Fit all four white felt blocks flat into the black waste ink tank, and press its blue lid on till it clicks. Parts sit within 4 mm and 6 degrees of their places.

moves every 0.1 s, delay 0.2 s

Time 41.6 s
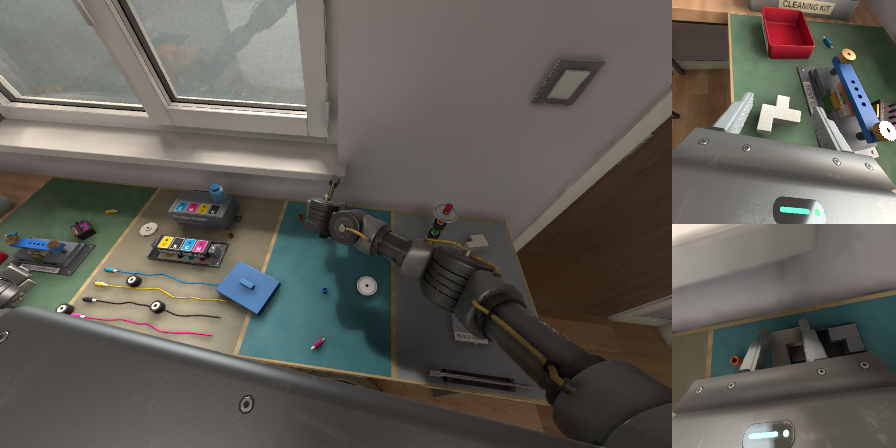C553 R495655383507567574600500490041e554608298 L281657315427558536544500590082e356597232 E512553

R500505500
R500506500
R500506500
R500505500
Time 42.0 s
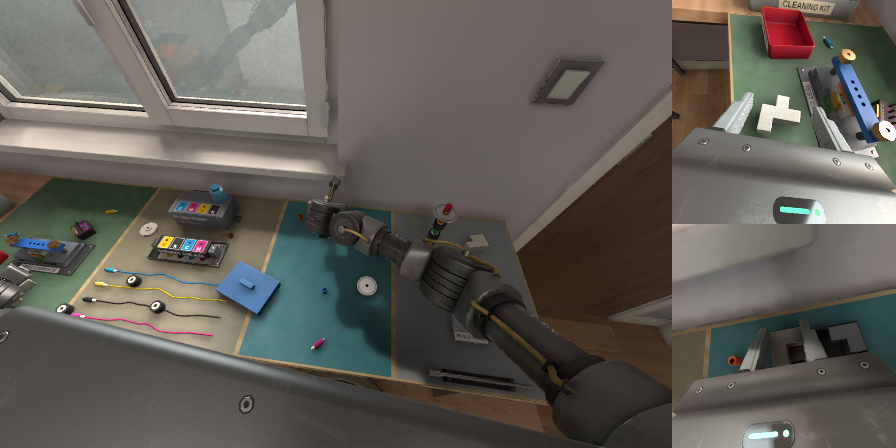C553 R496657384507567574600500490041e554608297 L281657315427558536544500590082e356597232 E512553

R500505500
R500506500
R500506500
R500506499
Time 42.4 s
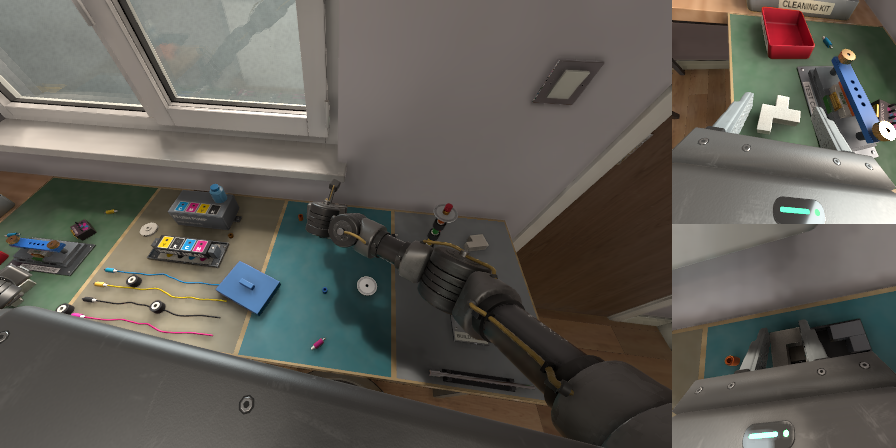C553 R495659384507567574600500490041e553608297 L281657315427558536544500590082e356597232 E512553

R501506499
R501506500
R500506500
R500507500
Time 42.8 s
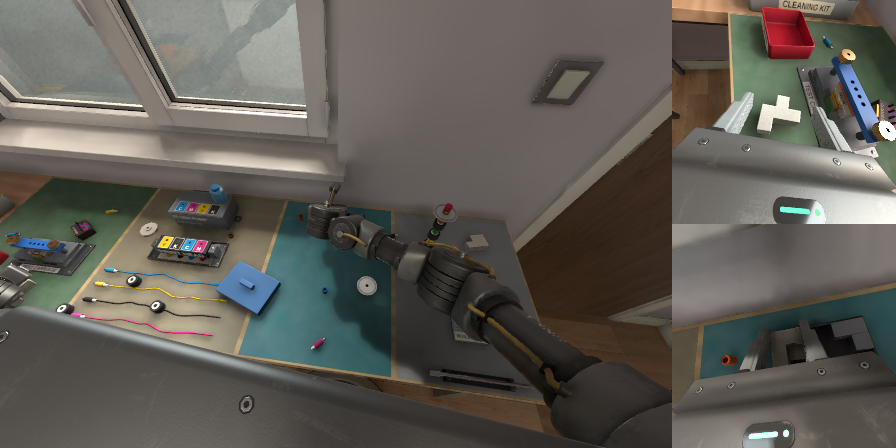C553 R496661384507567574600500490041e553608297 L281657315427558536544500590082e356597232 E512553

R500507500
R500505500
hold
R500500500
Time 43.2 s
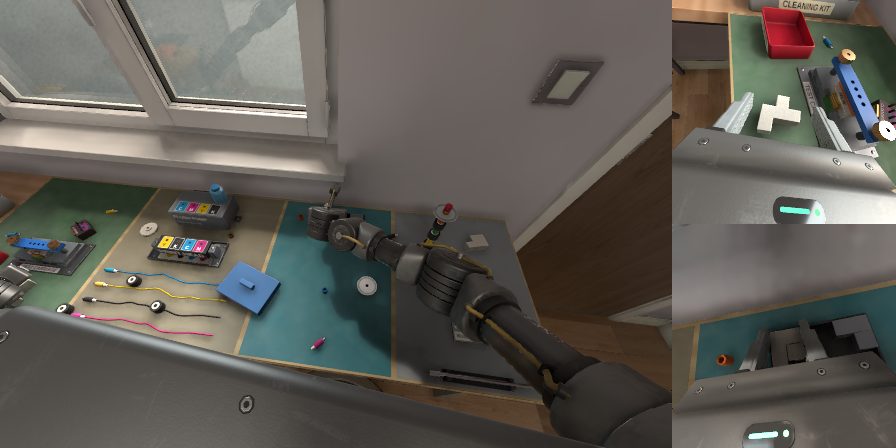C553 R496663384507567574600500490041e552609297 L281657315427558536544500590082e356597232 E512553

hold
hold
hold
hold
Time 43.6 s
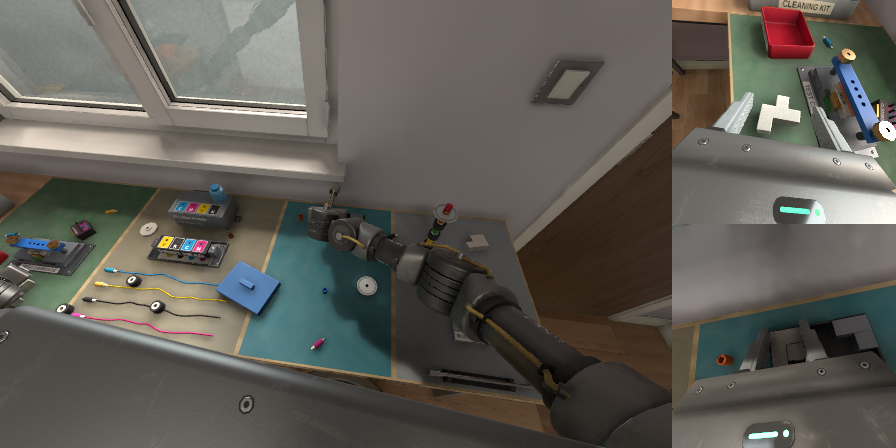C553 R496663383507567574600500490041e552609296 L281657315427558536544500590082e356597232 E512553

hold
R500500500500500500515
hold
hold
hold
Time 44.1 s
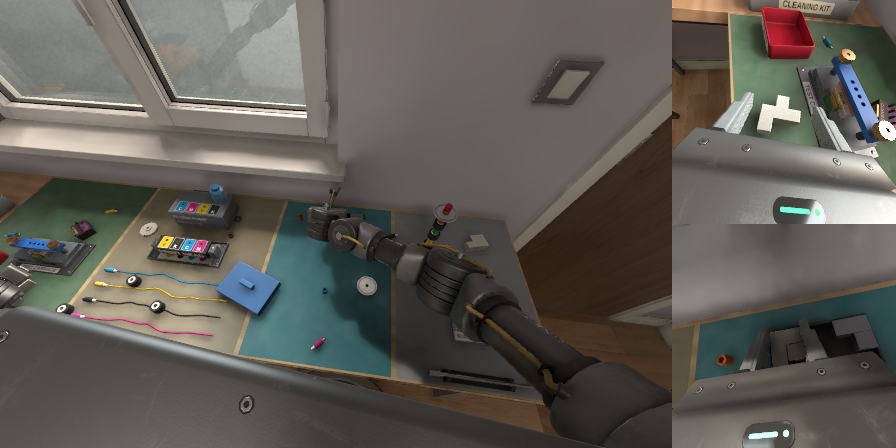C553 R496663383507567574600500490041e552609297 L281657315427558536544500590082e356597232 E512553

hold
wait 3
L498502501501500502500
L496504502502500504500e505510503
L496506503503500506500e510518503
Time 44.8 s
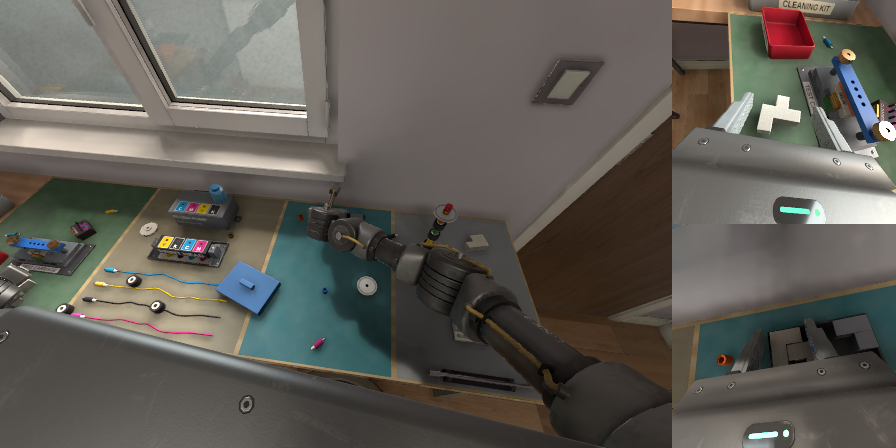C553 R496663384507567574600500490056e552609297 L281657315427558536544500590082e356597232 E512553

L496507502504500508500e517528504
L496508502503500507500e518527506
L497510501502500504500e515523508
L498509502e509514508
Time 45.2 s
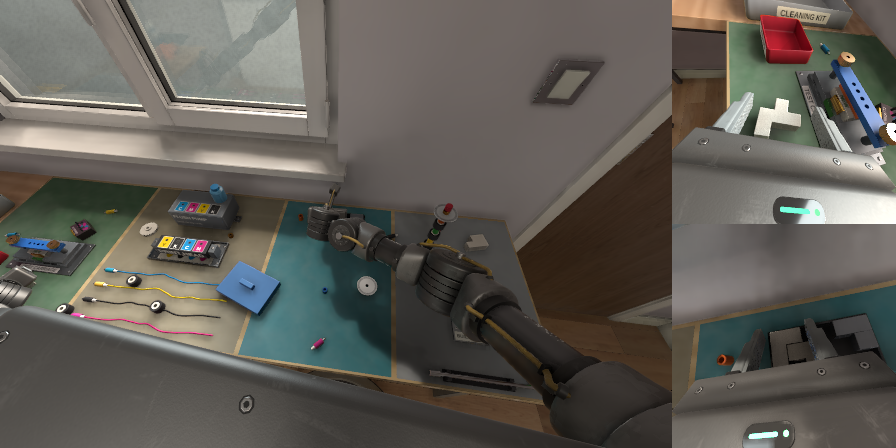C553 R496663384507567574600500490056e552609297 L279659316422549538544500590082e359603233 E512553

L499508501e506510506
L500505500
hold
hold
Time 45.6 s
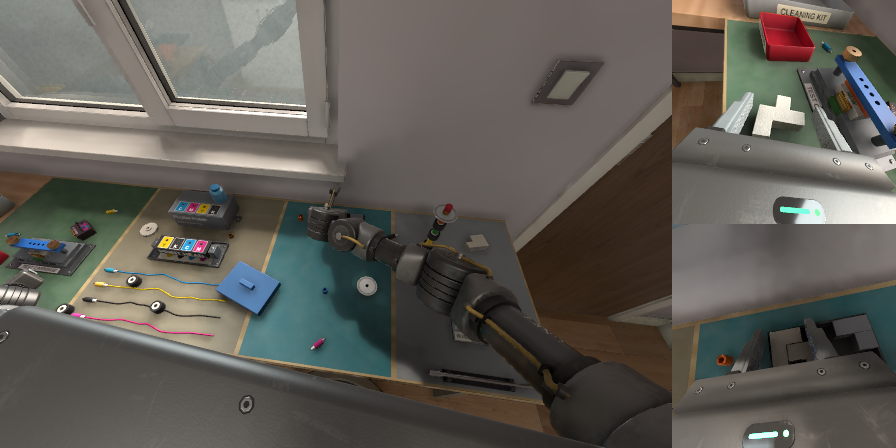C553 R496663383507567574600500490056e552609296 L278663317421547539544500590082e364610236 E512553

hold
L500500500500500500473
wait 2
L500499500
hold
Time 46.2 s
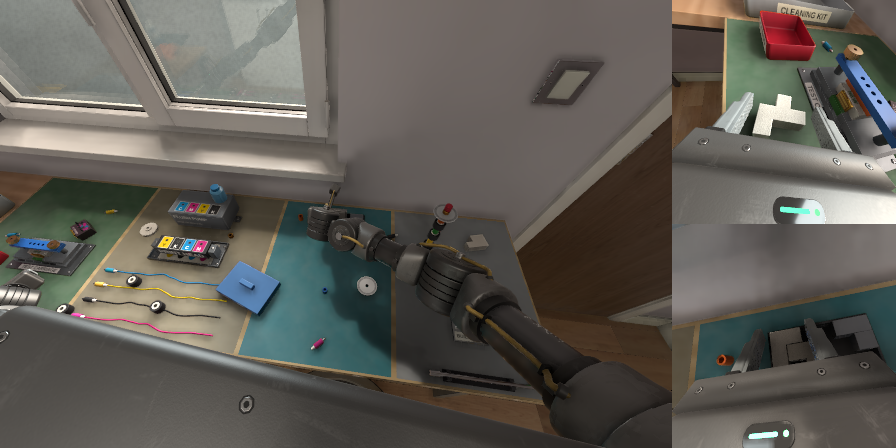C553 R496663384507567574600500490056e552609296 L278664317421547539544500590078e364611236 E512553

hold
hold
L500499500500500500490
hold
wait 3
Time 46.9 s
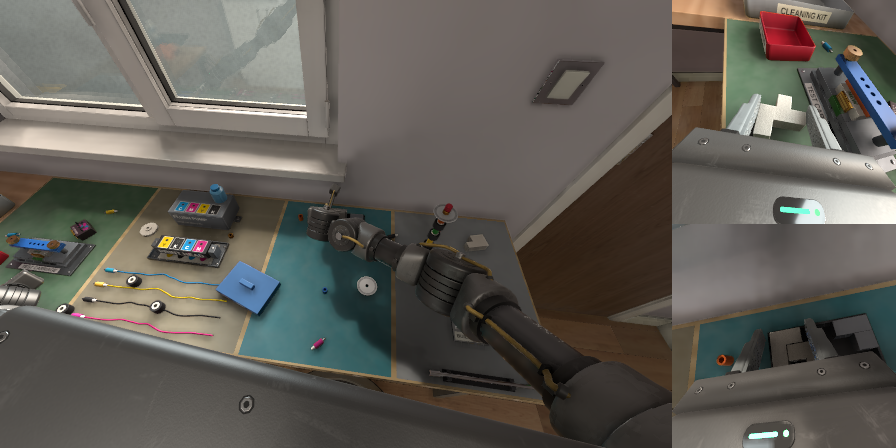C553 R496663384507567574600500490056e552609297 L278663317421547539544500590063e364611236 E512553

hold
R500492500500500500526 L501491500
R502483498 L501480500
R513477487502496500500 L504463501500503500500
R525477475503492500500 L509451503500506500500e491481477
R534481466505488500500 L518445506499512499500e491478473
R535485462507485500500 L525446509498518498500e491476473
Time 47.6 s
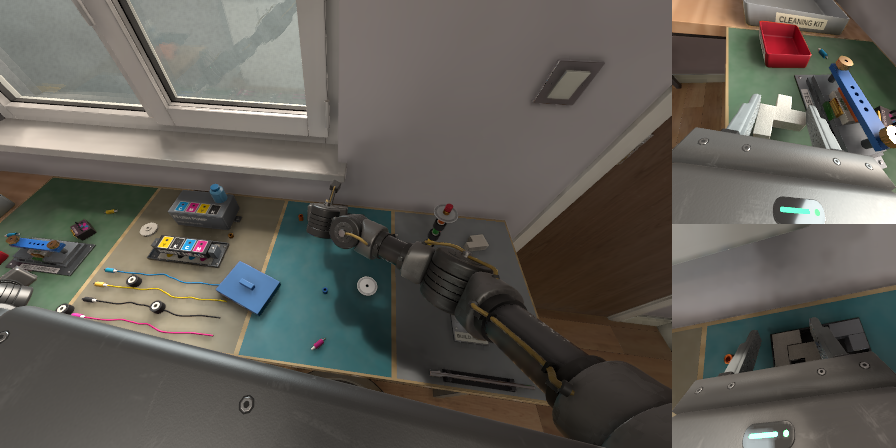C553 R497658382506566575600500492075e558609297 L279657317422548540545500589063e363607232 E512553

R535491457507485500500 L531452512498522497500e491473475
R535492454506486501500 L536457514498523497500e491473479
R536493454505487501500 L542461515498523497500e492474484
R537494453504488501500e559471492 L548462517498523498500e492476488
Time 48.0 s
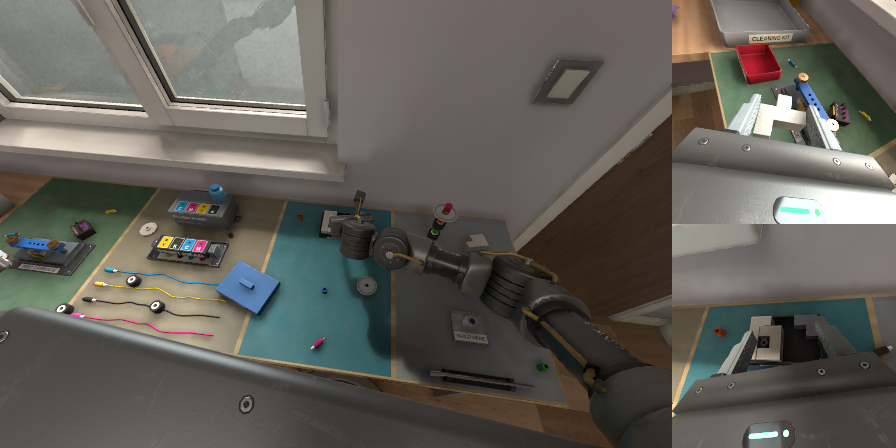C553 R510651367492559580599500510082e586609294 L287635321433550555563501577063e359598222 E512553

R538495453504489501500e550472490 L553464519498523498500e492477492
R538496453504491501500 L556469520498523498500e492479497
R541495455503493501500 L559472521498524498500e491479501
R542495457503494501500 L561475521498523498500e491482504
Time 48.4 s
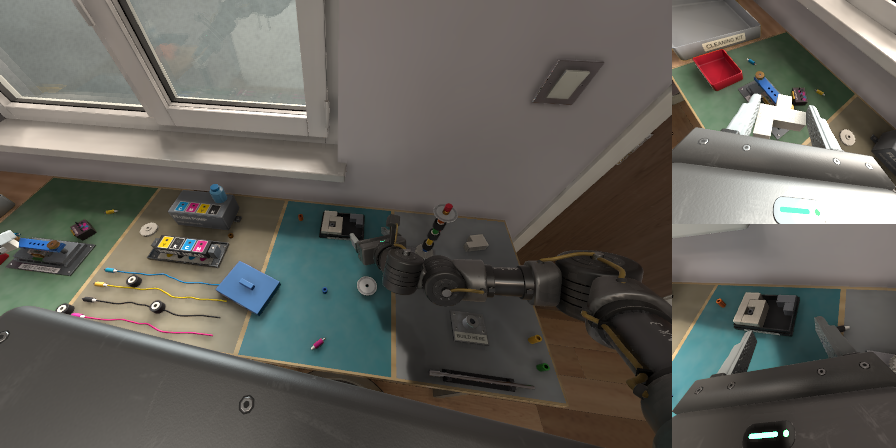C553 R524648349478554581596500526082e609599291 L305620327453553571584501555063e356588217 E512553

R544496461503495501500 L564477521499523499500e491483508
R548497464 L567478522499523499500e490483513
R551498470e546491446 L567482521498522499500e490486517
R553498478501500500500 L566485520498521499500e490488521
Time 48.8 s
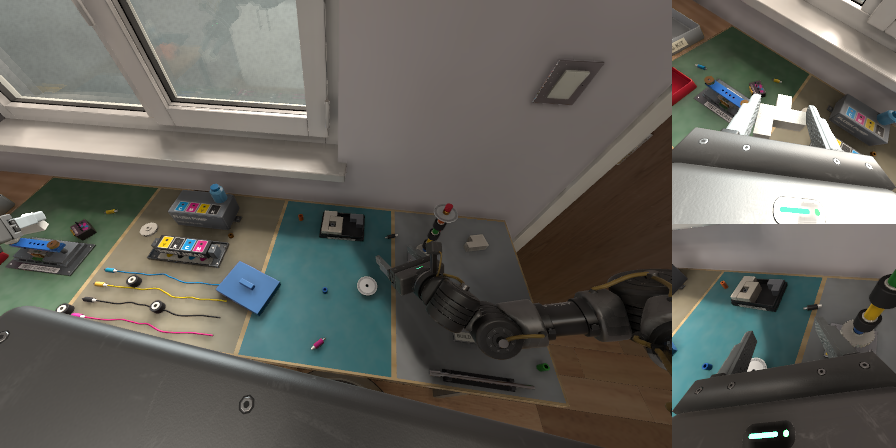C553 R540646332469551581594501535082e626597279 L329610335478556580596501526063e352581218 E512553

R557499489e542471450 L567487520499521499500e490488524
R558501500500502500500e535466458 L567489519499521499500e490488527
R559503511499504500500 L568491519499520499500e491488531
R556504521498505499500 L567493518499520500500e491487533
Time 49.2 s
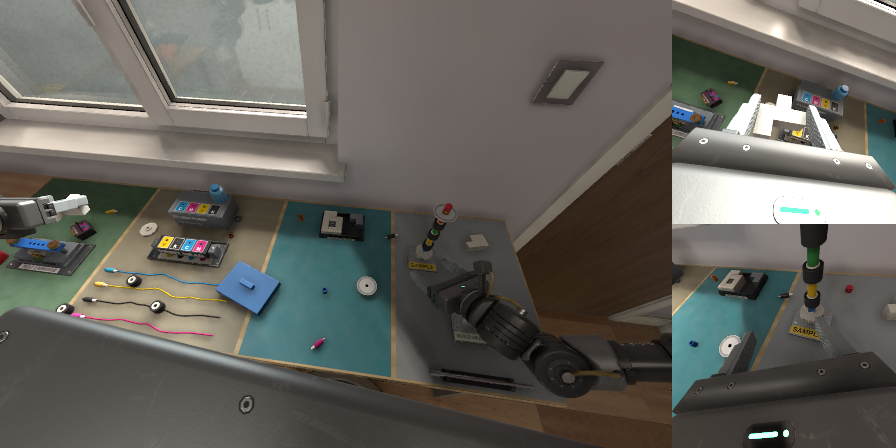C553 R558645323469550581593500536082e643590259 L352604342499557582600501501063e348575226 E512553

R554506529497506499500 L568496518500520500500e492485536
R551507534497507499500 L567498517500519500500e494485540
R549509538497508499500 L567501516500519499500e496484543
R545511540496510499500 L567502514500519499500e498481546
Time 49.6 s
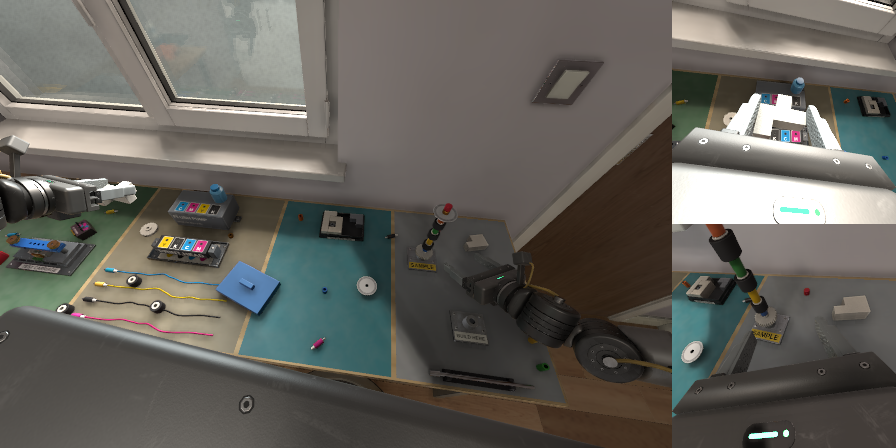C553 R584647330474551582595500530082e652577250 L383600350524558578595500470063e345570239 E512553

R539514538496510499500 L567505513501519499500
R533515534496509499500 L568508513501518499500
R522516523497505499500 L566511512501518499500
R512513513 L566513511501519499500
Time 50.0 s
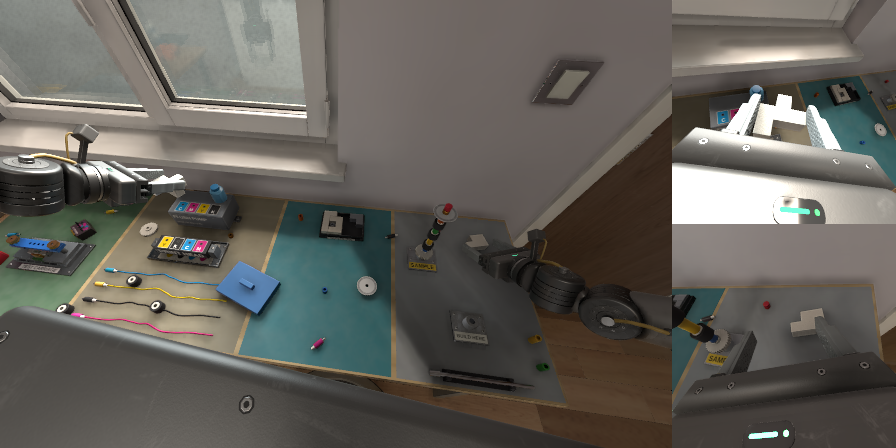C553 R602651345485555582598500518082e651573255 L410601356543558569585500447063e344562258 E512553

R504508504 L565516509501519499500
R501502501 L565520508501519498500e524488564
L563523507502519498500e531496562
L563526506502519498500
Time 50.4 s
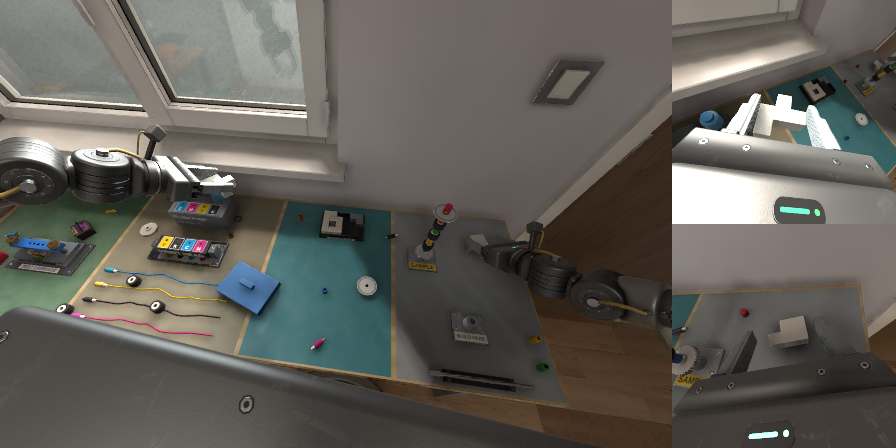C553 R608656351489558581599500514082e649574259 L433605360558557558571500429063e349551281 E512553

L561527506502519498500
L560531504501519498500
L558534503501520498500
L556535503501520497500
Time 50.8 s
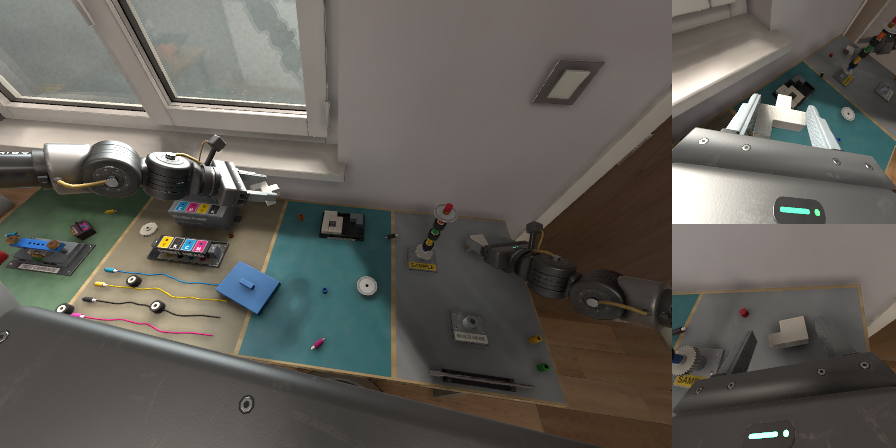C553 R608656352489557581599500513082e649574259 L461616363574555539547500412063e362550305 E512553

L554537503501520497500e553524542
R500500500 L552538503501520497500e555525537
L550540503501521497500e560530533
L547541505501520496500
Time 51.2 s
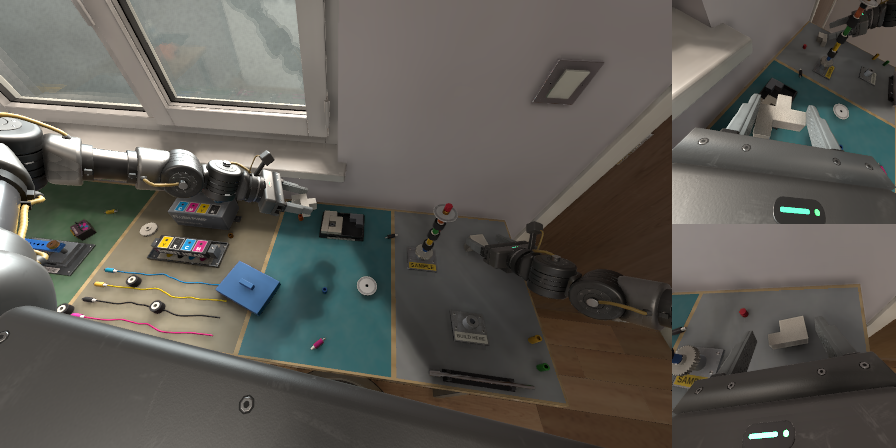C553 R608656352489558581599500513082e649574259 L484630364584552517521499402063e381558324 E512553

L543539507500516497500
L536535509500510498500
L525525511
L514516510501501500500
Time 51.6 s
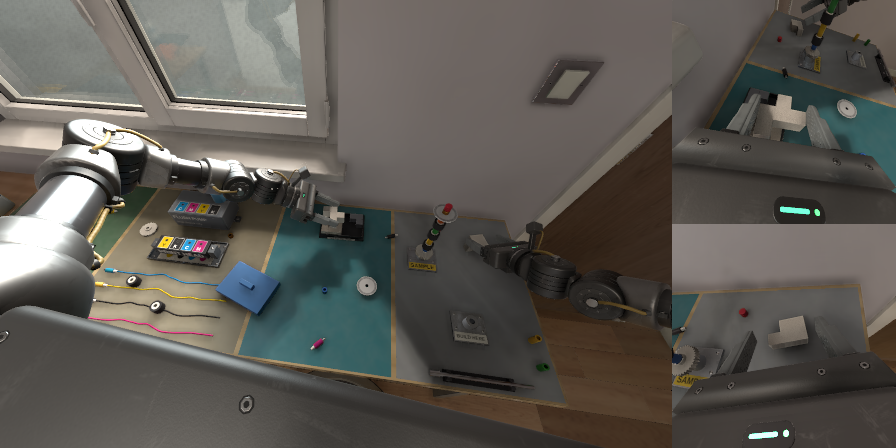C553 R608657352489558581599500513082e649575259 L503646365588548494493499400063e404571335 E512553

L506507509
L502503506
hold
L500501501
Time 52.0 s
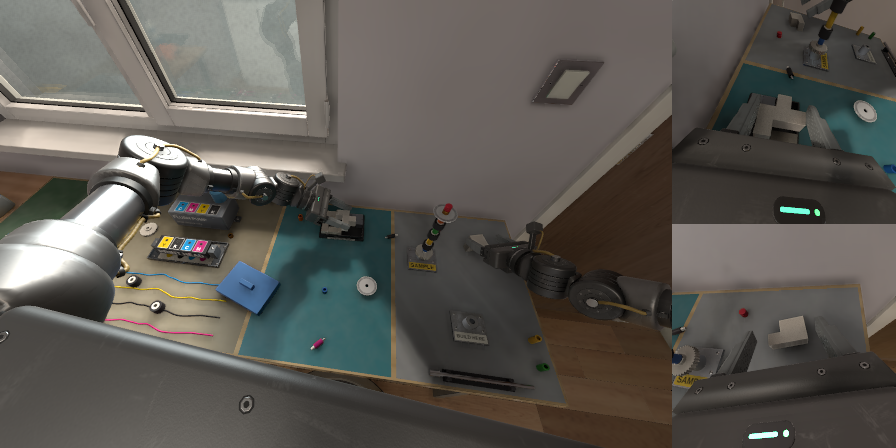C553 R608657352489557581599500513082e649575259 L511654369587547490489500401063e416579337 E512553

hold
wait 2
L500500501
L500500503
L500501505
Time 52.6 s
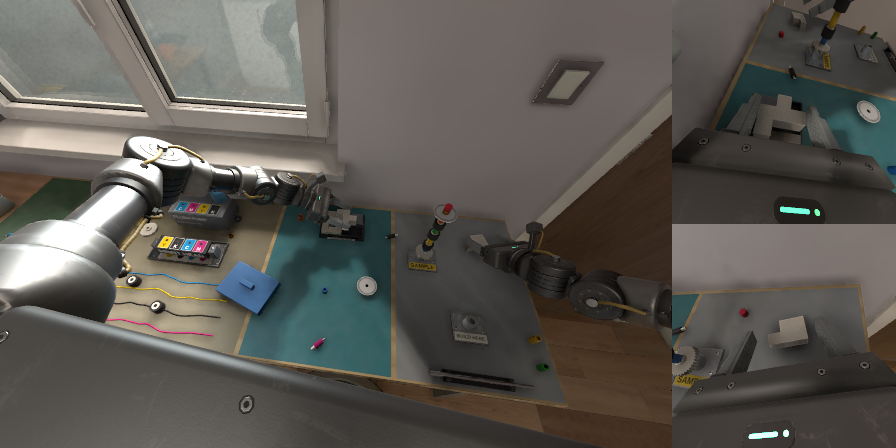C553 R608657352489557581599500513082e649575259 L511654370587548490489500401063e416579337 E512553

L500501506
L500501506
L500500506
L501501504
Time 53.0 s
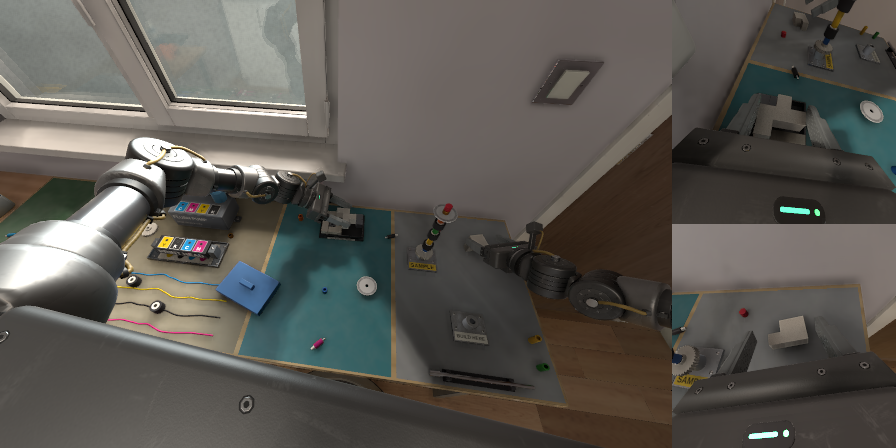C553 R608657352489557581599500513082e649575259 L511655372587548490489500401063e417580337 E512553

L501501503
L500502502
L500502502
L500504501
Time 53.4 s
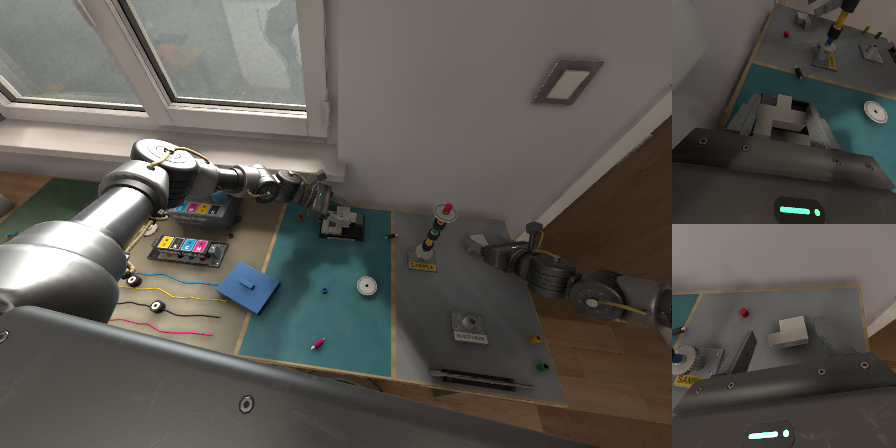C553 R608657352489557581599500513082e649575259 L511655374587548491490500401063e419580337 E512553

L500505501
L500506501
L500506501
L500506500
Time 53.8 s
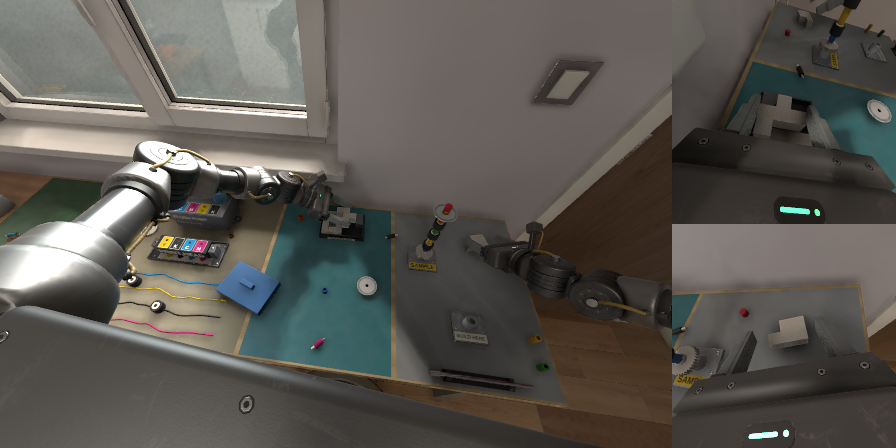C553 R608657352489557581599500513082e649575259 L511656374587548491490501401063e419581337 E512553

L500505499
L500505499
L500506500
L500506500
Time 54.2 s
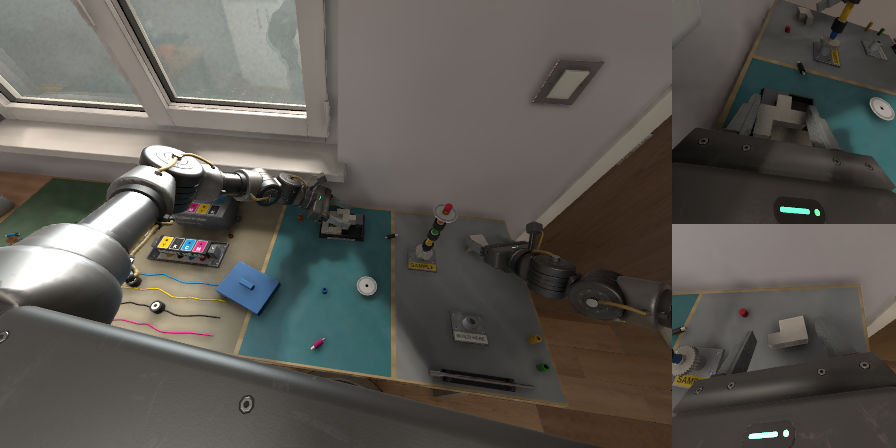C553 R608657352489557581599500513082e649575259 L511659374587548490489500401063e421583336 E512553

L500506500
L500506500
L500505500
L500504500
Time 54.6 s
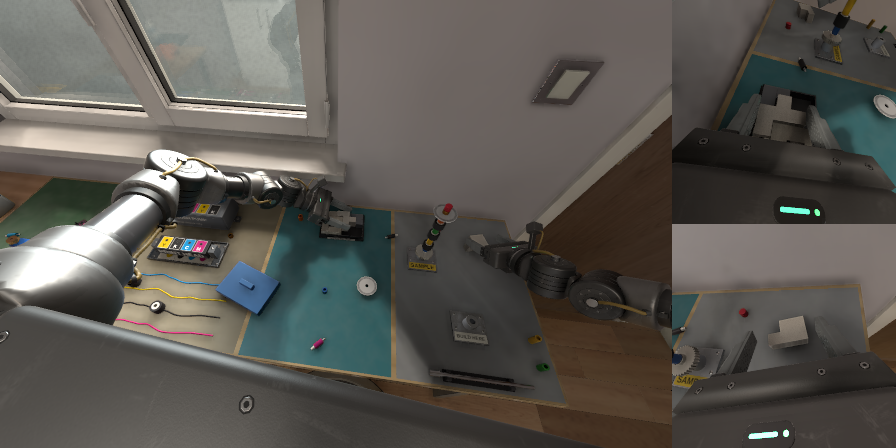C553 R608657352489557581599500513082e649575259 L511661374587548490489500401063e422585336 E512553

hold
hold
L500500500500500500515
hold
hold
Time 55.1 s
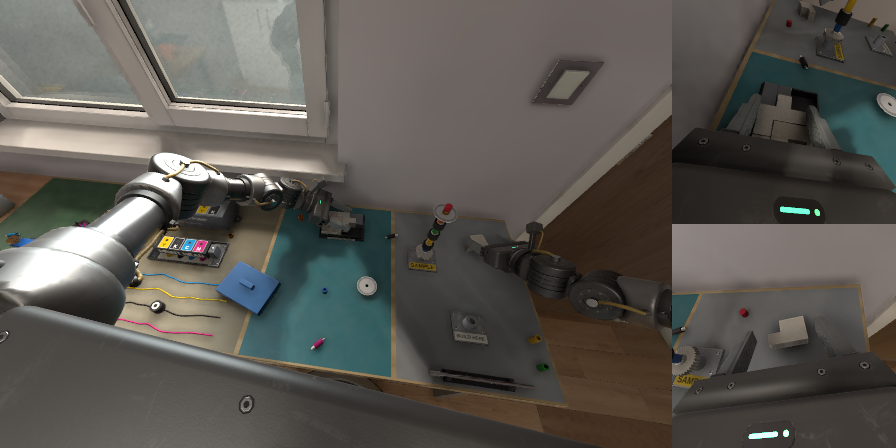C553 R608657352489557581599500513082e649575259 L511663374588547491489500401063e423587335 E512553

hold
hold
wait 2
R500504503
R499508506
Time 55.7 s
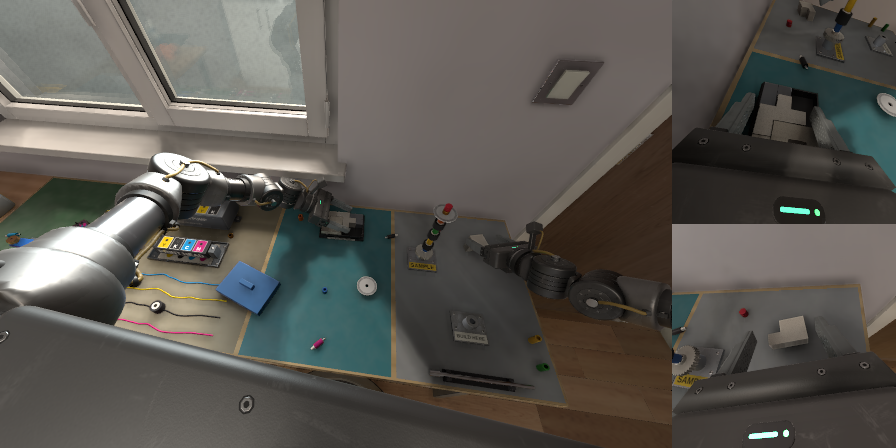C553 R608657352489557581599500513082e649575259 L511663374588547491489500401078e423587335 E512553

R498512508
R499512507
R500512505
R500510502
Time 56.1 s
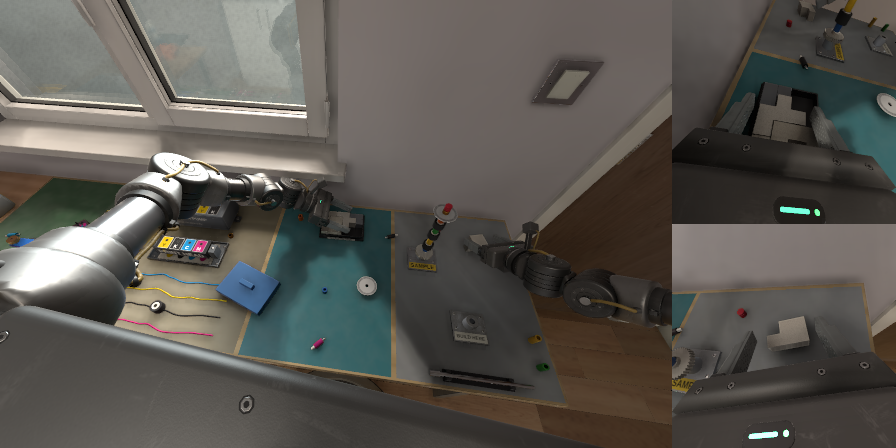C553 R608659354489557581599500513082e647577261 L511663374588547491489500401078e423587335 E512553

R500506500
hold
hold
R499500500500500500473
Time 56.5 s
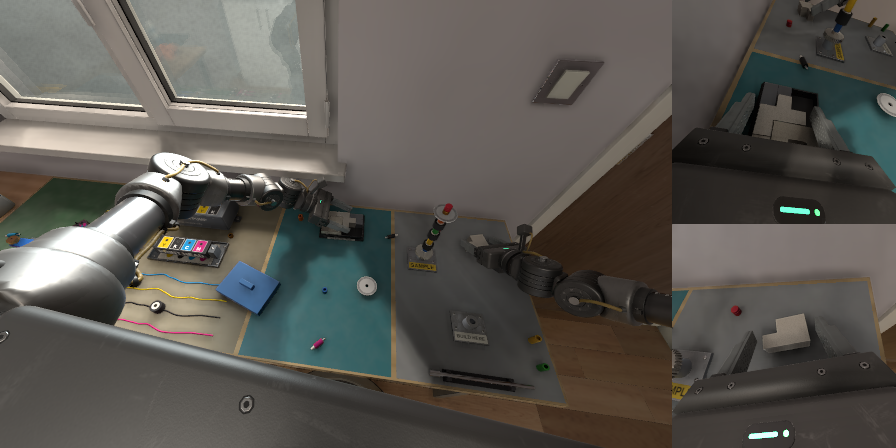C553 R608663355489557581599500513082e646579263 L511663374588547491489500401078e423587335 E512553

hold
R500500500
hold
hold
hold
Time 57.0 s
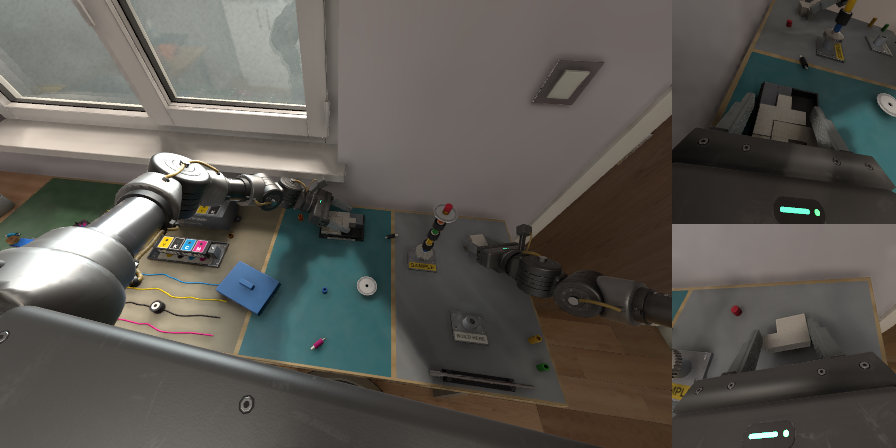C553 R608663355489557581599500513063e646579263 L511663374588547491489500401078e423587335 E512553

hold
R500500500500500500490
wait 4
R499492499 L499492499
R498484497 L497485497
R489475487500498500500 L484480489500501501500
R479473473500495500500e512484484 L470483477500502502500
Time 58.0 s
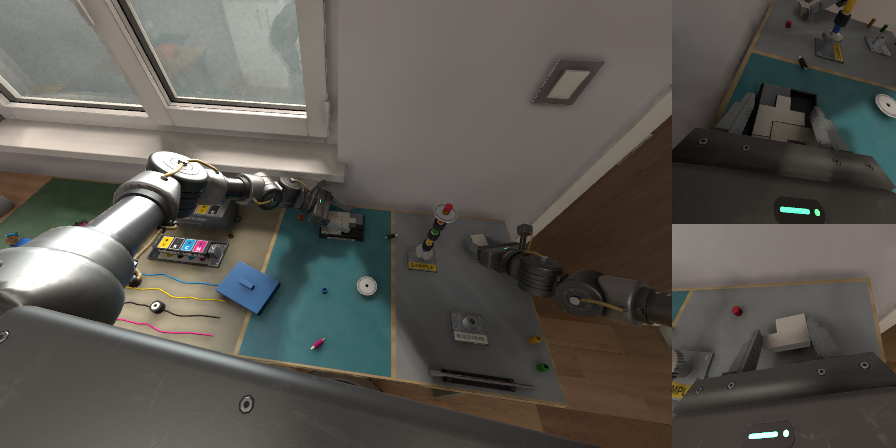C553 R607662355489557581599500513062e646579263 L511661374588547490489500401078e422586335 E512553

R470474463501493500500e512486481 L459486469500504502500
R465478460501493500500 L456492465500505503500
R462483461501493500500 L454496465500505503500e457483488
R459486462500494500500 L454497465500505503500e455488483
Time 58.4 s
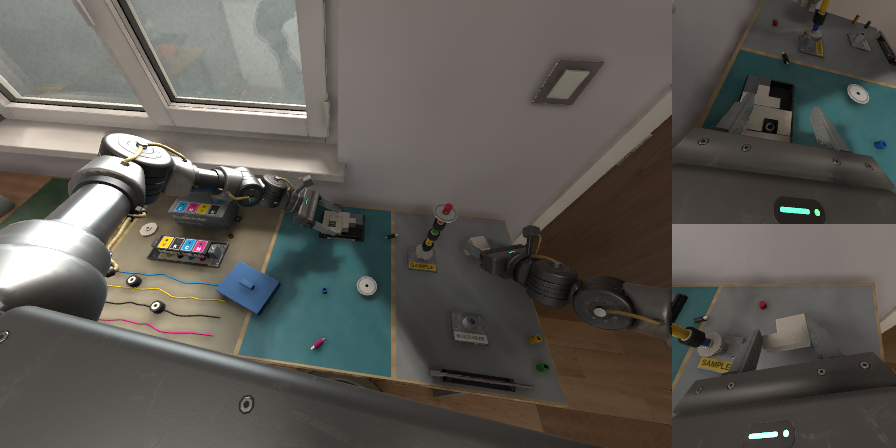C553 R599652344484557580598500520062e650573257 L499655365586550488486500401078e409577335 E512553

R456488465500495501500 L453497464500506502500e456490480
R452489469500497501500 L453497464500507502500e460490479
R449492477 L453498464500507502500e463492478
R446494485501499500500 L453497465500507502500e464488477
